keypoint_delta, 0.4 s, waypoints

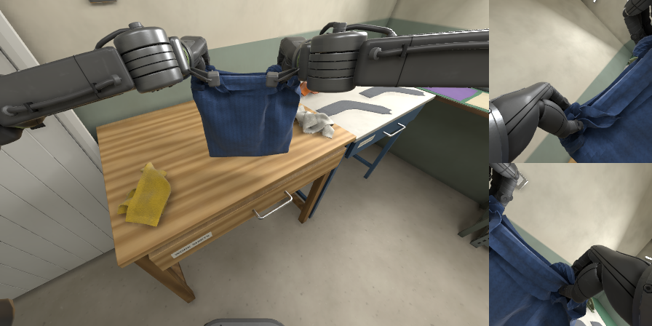R 86 170 462, -8 79 61, -11 -62 78, 7, tips 12 22 104, 17 42 105, 2 41 107, -11 39 102, -23 40 92. L -90 169 463, 9 79 61, -11 62 -78, 5, tips 15 -23 105, 18 -41 105, 5 -41 107, -11 -39 102, -23 -40 92. Base. Head 0 46. Camera 651, 0 72 70, 100 0 0

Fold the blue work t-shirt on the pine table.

R499500500499496506500504496t503518494i500488495m503493496r500500500l500501500 L498500500501497505500504497t500481494i499510496m499508496r501501500l500500500 B449607424 E500500
